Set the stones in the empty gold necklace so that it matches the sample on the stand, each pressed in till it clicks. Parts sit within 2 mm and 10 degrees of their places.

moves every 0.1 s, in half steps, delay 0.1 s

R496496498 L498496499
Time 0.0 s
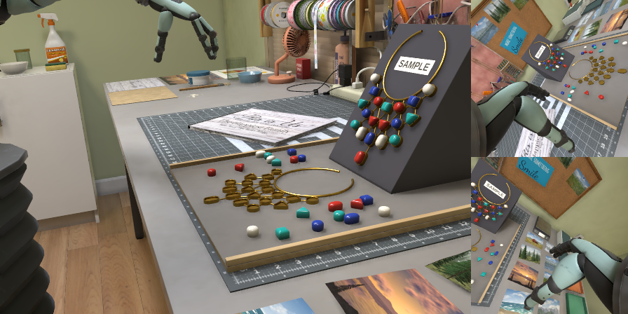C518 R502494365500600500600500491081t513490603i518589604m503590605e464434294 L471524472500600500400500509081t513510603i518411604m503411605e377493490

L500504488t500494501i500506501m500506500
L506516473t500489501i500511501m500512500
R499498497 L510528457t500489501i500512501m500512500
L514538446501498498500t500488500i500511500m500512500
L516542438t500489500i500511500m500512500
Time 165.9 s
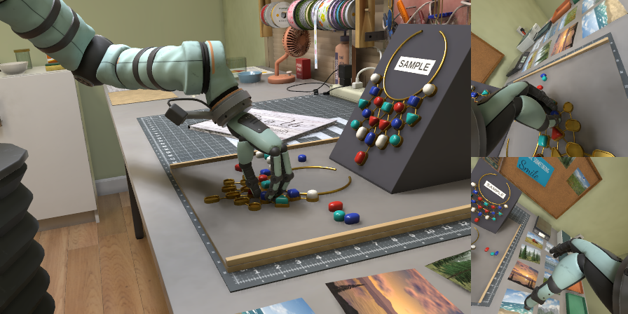C518 R502494365500600500600500491081t513490603i518589604m503590605e464434295 L502569413500600500413500549008t513473604i518452605m504451605e428523475

hold
Lt500496499i500501500
L498498499t500499500m500501500
Lt500501500i500499500m500499500
L498496499t500501500m500498500
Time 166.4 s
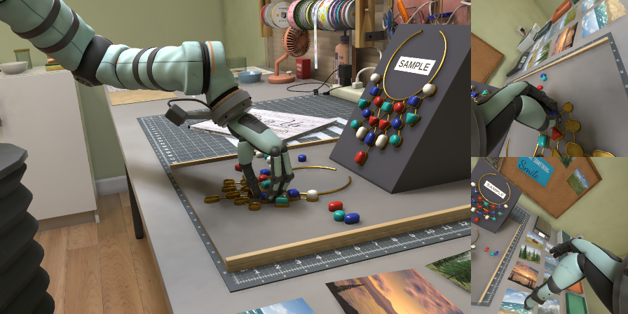C518 R502494365500600500600500491081t513490603i518589604m503590605e464434295 L502569413500600500413500549009t513473604i518452605m504451605e428523475

Lt500502500i500497500m500497500
L498494499
L498490499
L498488499i500498500m500498500
Li500498500
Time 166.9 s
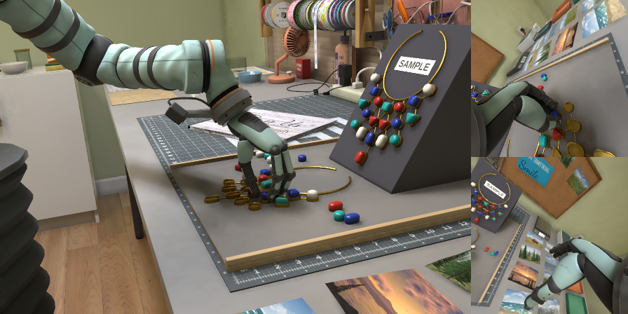C518 R502494365500600500600500491081t513490603i518589604m503590605e464434295 L502568413500600500413500549014t513475605i518449605m504449605e428523475

L496494500i500498500
hold
Li500499500m500499500
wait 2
Lt499495500i500504500m500504500
hold
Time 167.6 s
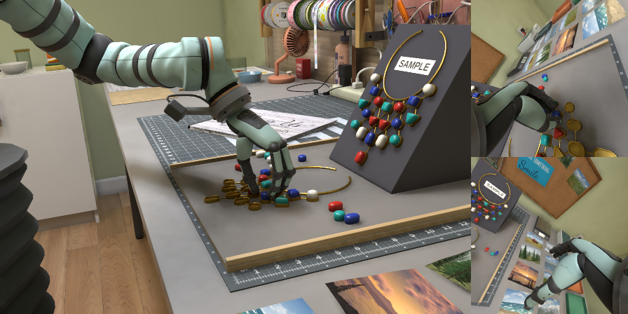C518 R502494365500600500600500491081t513490603i518589604m503590605e464434295 L501567413500600500413500549016t513475605i518447605m504446605e428522476

Lt500495500i500504500m500504500
Lt500495500i500504500m500504500
Lt500495500i500504500m500504500
Lt500495500i500505500m500504500
Lt500500499i500505500m500499500
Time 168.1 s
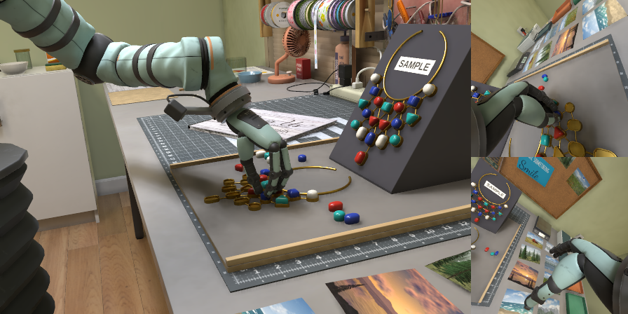C518 R502494365500600500600500491081t513490603i518589604m503590605e464434295 L501567413500600500413500549004t513469605i518453605m504451606e428522476

Lt500497499m500501499
Lt500493498i499502499m500503499
Li499502498
L498502499
L498510499t501494498
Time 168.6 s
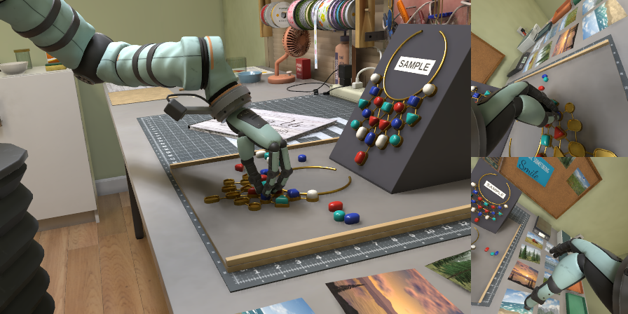C518 R502494365500600500600500491081t513490603i518589604m503590605e464434295 L501567413500600500413500549001t513467605i517455605m503452606e428522476

L498516499t501493498i500503499
L497522501
L497524501m500503498
L500524500
L500516500
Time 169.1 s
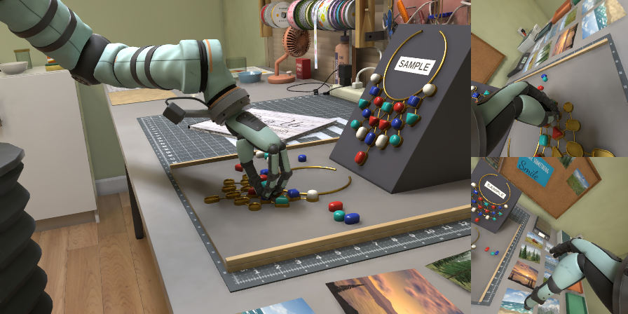C518 R501494365500600500600500491081t513490603i518589604m503590605e464434295 L501568413501600500413501549000t512466604i518455605m503451606e428523475

L499504502
L500498500
L500498500
hold
hold
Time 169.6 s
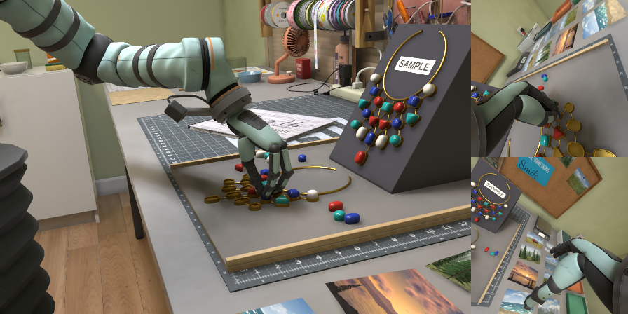C518 R502494365500600500600500491081t513490603i518589604m503590605e464435295 L501568413500600500413500549000t513466604i518455605m503451605e428522476

hold
L498498499t500496498i500502499m501503499
Lt500502500i500497500m500499500
L498496499t500510500i500491500m500494499
L498494499t500512500i500489500m500492499
L498484499t500512500m500493500
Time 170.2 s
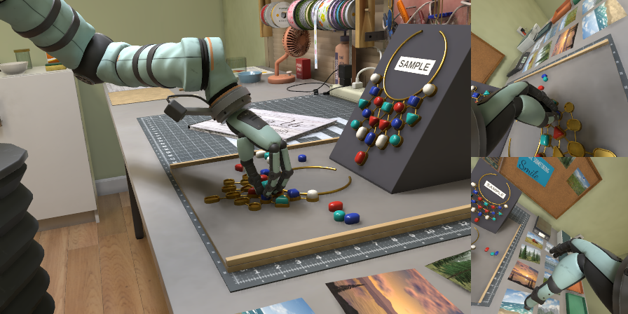C518 R502494365500600500600500491081t513490603i518589604m503590605e464434295 L501567413500600500413500549004t513468604i518452605m503450605e428522476

L500474500t500506500
L502470508500496500500
L508472523500488500500
L519476545500478500500
L528482566501472498500
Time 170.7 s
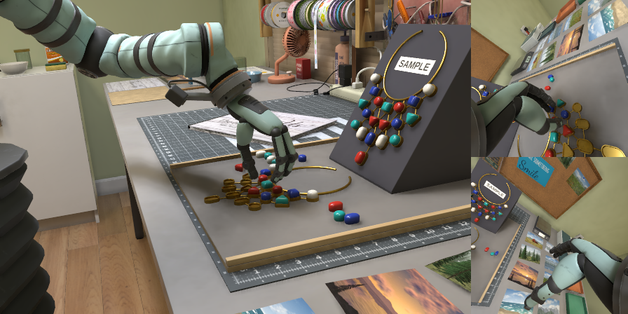C518 R502494365500600500600500491081t513490603i518589604m503590605e464434295 L503562416500600500411500545023t513478604i518443605m503443605e429519478

L534486583501470498500
L538490592500468500500e491486513
L539496595500468500500
L539504595501468498500
L534508583503468499500
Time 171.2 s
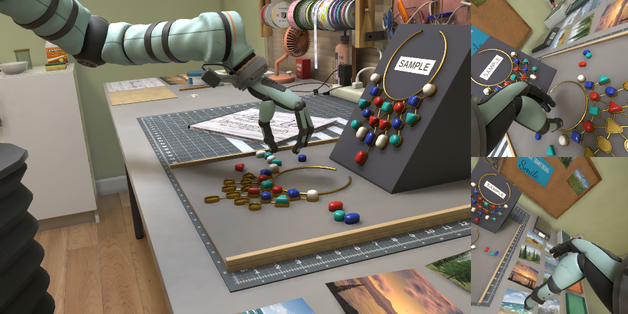C518 R502494365500600500600500491081t513490603i518589604m503590605e464434295 L513559439500600499402500518023t513479604i518443605m503443605e426514482

L527508567503470499500
L518506546501476498500
L511504529501484498500
L505502512502492501500
hold
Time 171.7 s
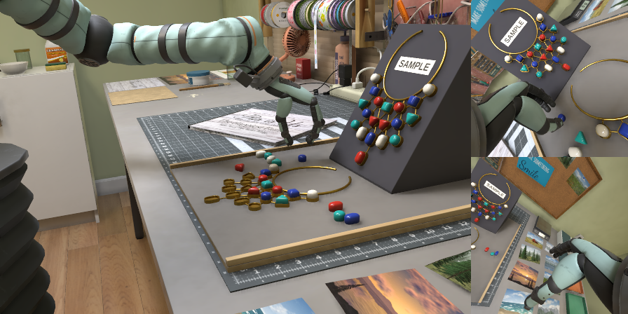C518 R502494365500600500600500491081t513490603i518589604m503590605e464434295 L520562456500600500400500493023t513479604i518443605m503443605e427514482

hold
hold
hold
L498522499
L501544498
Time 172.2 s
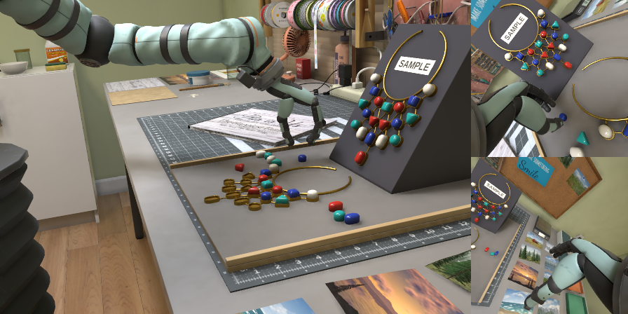C518 R502494365500600500600500491081t513490603i518589604m503590605e464434295 L520563457500600500400500492023t513479604i518443605m503443605e427515481

L501536498
L499518497
L496506498
L496502498t500499500
Lm500501500
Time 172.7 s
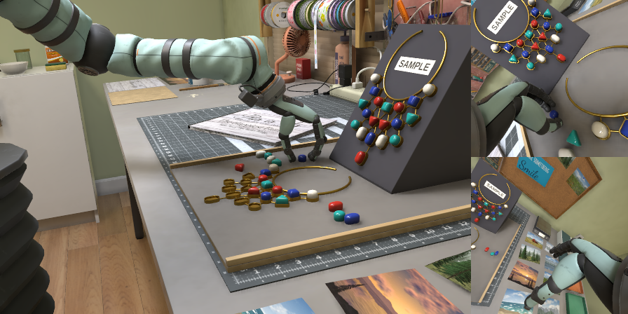C518 R502494365500600500600500491081t513490603i518589604m503590605e464434295 L521570457500600500400500492023t513478604i518443605m503443605e427518479

L498502499t500497500
Lt501493499i500503500m500502500
L498498499
L497494501i500503499m500502499
hold
Lt499505501i500498500m500499500
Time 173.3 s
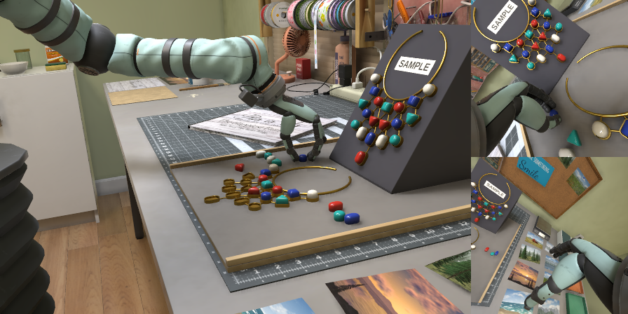C518 R502494365500600500600500491081t513490603i518589604m503590605e464434295 L521570457500600500400500492014t514472603i518446604m503445605e427518479

Lt499506501i500497501
hold
Lt500499501i500501501m500502501
Lt500495500i500504500m500504500
Lt500495500i500505500m500505500
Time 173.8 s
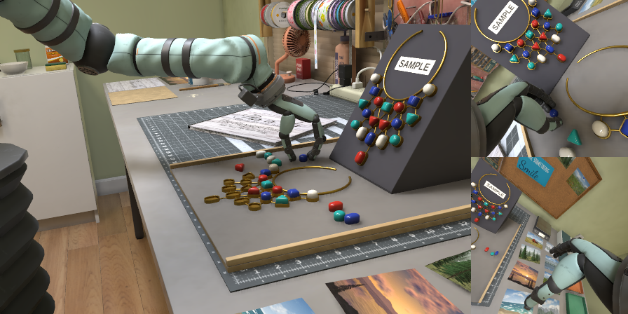C518 R502494365500600500600500491081t513490603i518589604m503590605e464434295 L520570457500600500400500492019t513476605i518444605m503444605e427518479

Lt500495500i500506500m500505500
Lt500496500i500505500m500505500
Lt500496500i500505500m500505500
Lt500498499i500502499m500501499
Lt500495498i499503499m500501499
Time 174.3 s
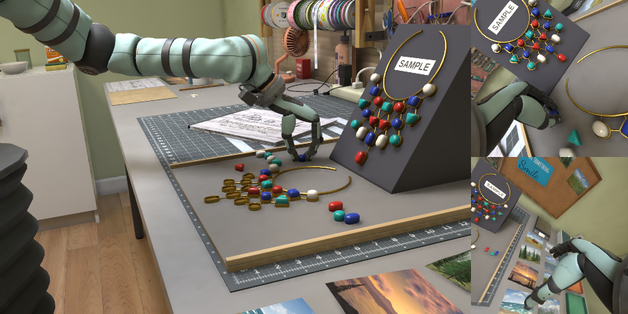C518 R502494365500600500600500491081t513490603i518589604m503590605e464434295 L521570457500600500400500492009t513472605i518451606m503450606e427518479

Lt500494498
L499494497t500493498i500504499m501502499
L499490497t500494499i500504499
L498482499
L496474498
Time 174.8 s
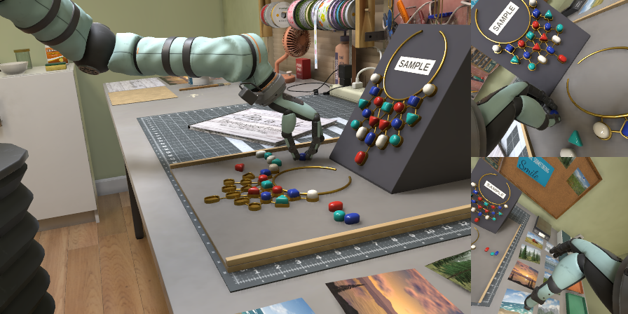C518 R502494365500600500600500491081t513490603i518589604m503590605e464434295 L521569457500600500400500492008t513471605i518451606m504450605e427518479

L490472492500502500500
L483472486498504499500
L472476473499508497500
L458484461500510500500
L446488452500510500500
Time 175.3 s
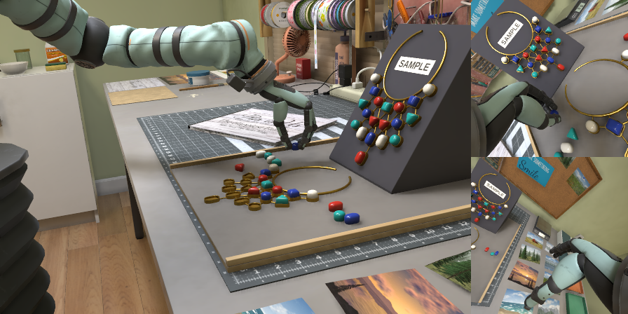C518 R502494365500600500600500491081t513490603i518589604m503590605e464434295 L516563452501600500400501497008t513471605i518451606m504450605e425515482

L440492447500512500500
L440500444500512500500
L441506445499510502500
L448510453499510502500
L458512461500512500500
